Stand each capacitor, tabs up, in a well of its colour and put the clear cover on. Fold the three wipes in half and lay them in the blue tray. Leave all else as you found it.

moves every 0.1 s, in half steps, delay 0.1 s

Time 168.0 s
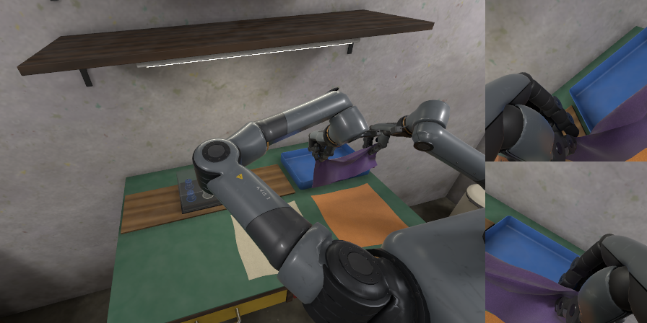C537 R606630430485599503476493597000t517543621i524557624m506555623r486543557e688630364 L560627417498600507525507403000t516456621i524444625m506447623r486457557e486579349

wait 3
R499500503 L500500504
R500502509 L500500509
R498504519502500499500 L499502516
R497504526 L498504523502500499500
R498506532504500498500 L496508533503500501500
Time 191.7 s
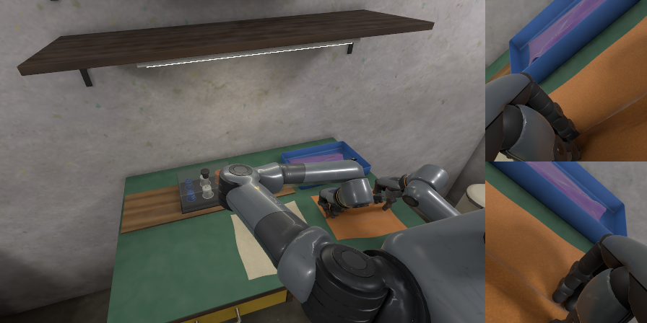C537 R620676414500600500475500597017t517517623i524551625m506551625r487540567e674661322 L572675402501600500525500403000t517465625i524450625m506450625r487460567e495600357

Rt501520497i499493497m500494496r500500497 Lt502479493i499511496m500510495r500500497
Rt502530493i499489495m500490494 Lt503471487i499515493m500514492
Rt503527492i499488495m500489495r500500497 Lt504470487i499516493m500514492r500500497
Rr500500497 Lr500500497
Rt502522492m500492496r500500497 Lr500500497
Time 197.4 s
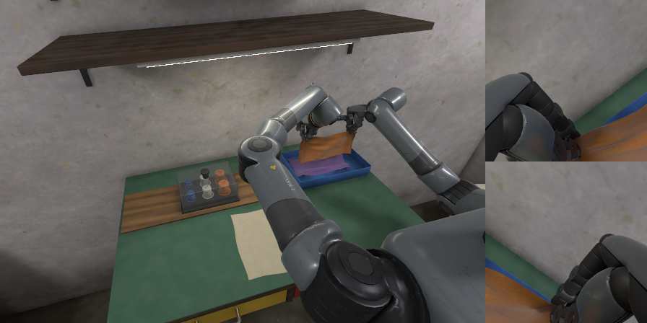C537 R604635477496599516475483595000t517532623i523545623m506543622r486543557e652637380 L557635464495598517525517405000t516464624i524451625m506453625r486458556e508586363

R490508543 L489508541
R492506538503500501500 L492508538504500500500
R492506533 L492506533
R491506527503500501500 L492504529
R493504521 L494504523
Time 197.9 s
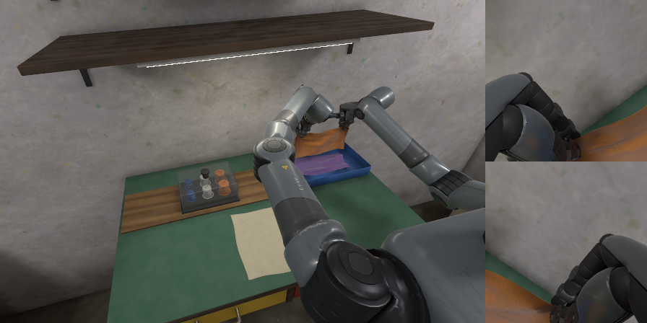C537 R601638490495598519476481595000t517532623i523545623m506543622r486543557e646631385 L554638476495598519525520405000t516464624i524451625m506453625r486458556e518589366

R497504517503500501500 L495504518
R497502513 L496502511503500501500
R497502508 L499500507
hold
hold
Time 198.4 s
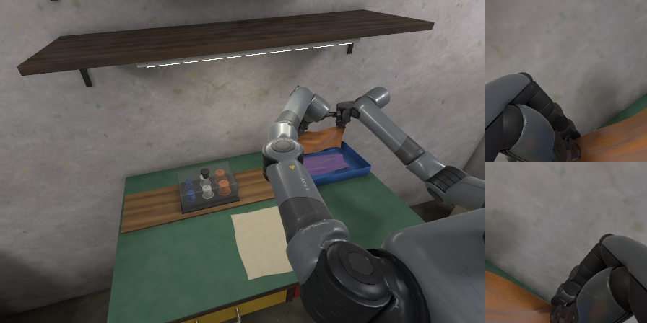C537 R600639493495598520476479595000t517532623i523545623m506543622r486543557e644630385 L553638480495598520525521405000t516464624i524451625m506453625r486458556e521590367

hold
hold
hold
hold
L500500500
R501502502 L499504503
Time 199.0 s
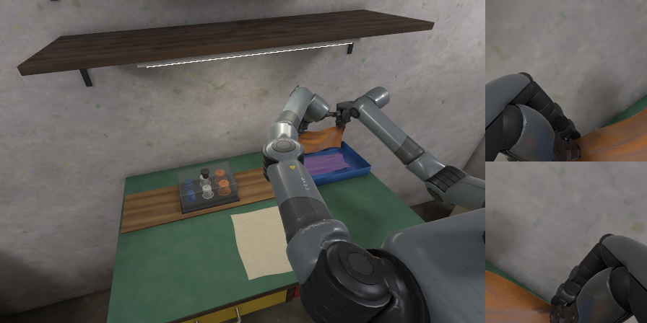C537 R600639493495598520476479595000t517532623i523545623m506543622r486543557e644630385 L553638480495598520525521405000t516464624i524451625m506453625r486458556e521590367

R500508504 L500508504
R497516508 L497514508
R495522512503500501500 L496522511503500501500
R495528513 L495530513
R496534511 L496534511
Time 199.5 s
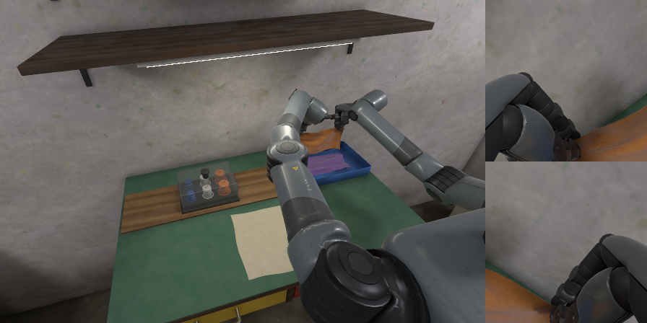C537 R599643495494598521476478594000t517532623i523545623m506543622r486543557e643630385 L552642482494598521525522406000t516464624i524451625m506453625r486458556e523592367

R500536496 L500534496
R505538478 L506536477
R508536467500500500500 L508536467499500498500
R511534463497500499500 L508534462497500499500
R511536463 L508534462497500499500
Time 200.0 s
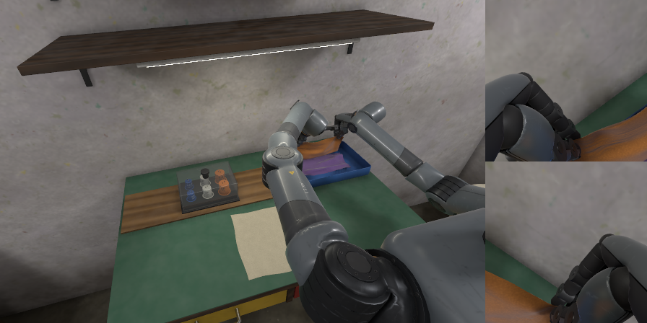C537 R600653490495598521476479595000t517532623i523545623m506543622r486543557e646638380 L553653477495598521525521406000t516464624i524451625m506453625r486458556e519596367

R511538463497500499500 L510538462e466516490
R508536462497500499500 L510536462497500499500
R508532462 L508534462496500500500
R508532462497500499500 L510530462
R511530463 L510528462
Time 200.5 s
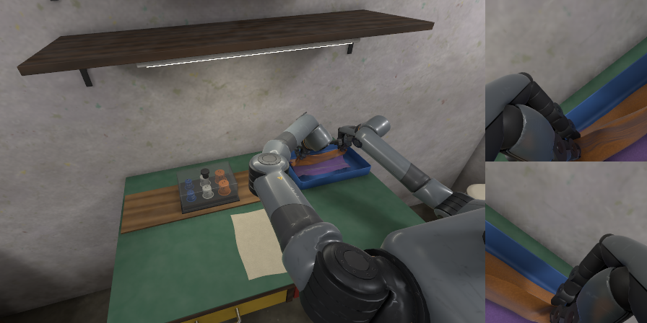C537 R603662481495598519475480595000t517532623i523545623m506543622r486543557e650645374 L556662467495598519525519405000t516464624i524451625m506453625r486458556e513599365

R510526466 L509526464497500499500
R509522469498500501500e522516476 L508524467
R508520471 L508520471
R507518474 L505518475
R507516479497500499500 L505516478
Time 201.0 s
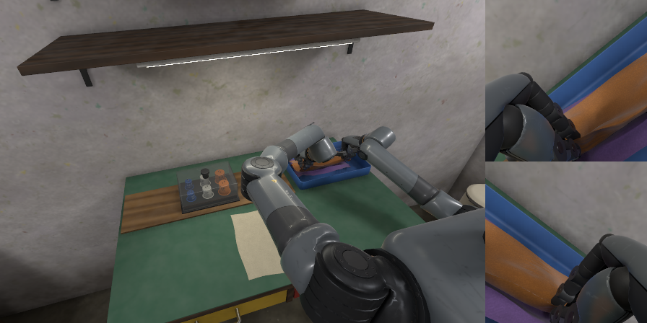C537 R605669472495598518476481595000t517532623i523545623m506543622r486543557e656652365 L558669458495598518525518405000t516464624i524451625m506453625r486458556e507600363

R505514482 L506514481497500499500
R504510485 L505512484
R503508487 L503508487
R505506491 L502504490
R502504495 L502502495
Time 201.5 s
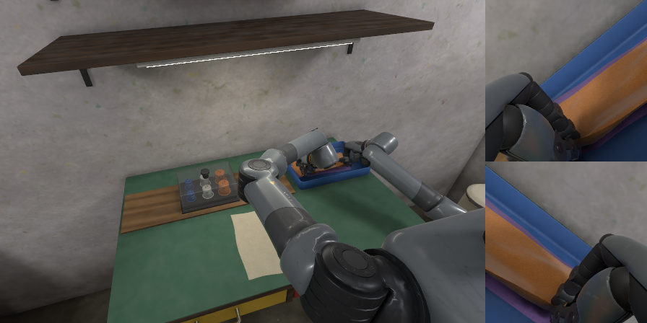C537 R606672468496598517475483595000t517532623i523545623m506543622r486543557e658654362 L559672454496599517525517405000t516464624i524451625m506453625r486458556e506601362

R501502497 L501502497
hold
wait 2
R499498498 L499498498
R501496497 L501496497
R501496497497500499500 L502492495497500499500
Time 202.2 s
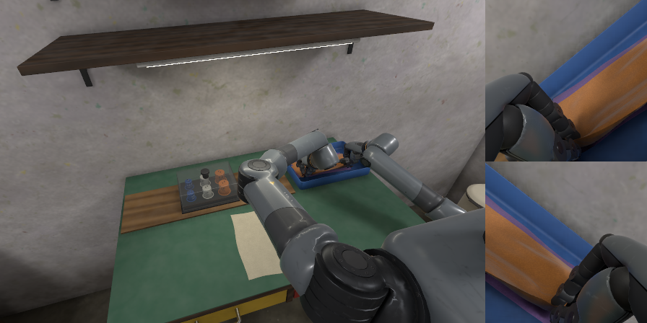C537 R606672467496598517475483595000t517532623i523545623m506543622r486543557e658654361 L560672453496599517525517405000t516464624i524451625m506453625r486458556e506601362

R502494495 L501490493
R502492495496500500500 L500490491497500499500
R501492493495500498500 L502490490495500498500
R501490493 L504490489
R503492492 L503490487496502500500
